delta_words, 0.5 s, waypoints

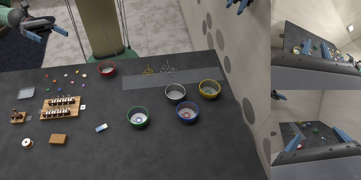R -372 484 669, 82 7 -57, -49 -41 -77, 110. L 294 435 669, -45 11 -88, -81 -47 36, 34. Camera 1512, -9 78 61, 99 11 0

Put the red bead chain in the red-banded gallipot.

R up 1 away 1 tipaway 0 L left 72 down 109 near 140 tipaway 23 tipleft 9
